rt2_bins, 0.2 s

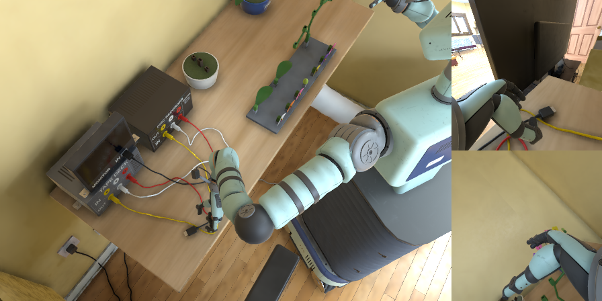R 489 -126 325, 7 99 12, 98 -9 19, 81, tips 13 -10 103, 18 89 104, 3 90 105. L 123 621 43, 1 65 -76, 100 1 2, 24, tips 13 -14 91, 13 -65 91, 6 -37 62. Base. Camera -211 701 1182, 41 -20 -89, -44 -90 0

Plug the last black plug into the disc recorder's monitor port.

0 128 128 128 128 128 128 0 128 128 128 128 128 128 128 128 128 126 128 127 127 130 127 177 128 128 128 128 128 128 128 128 128 128 128 128
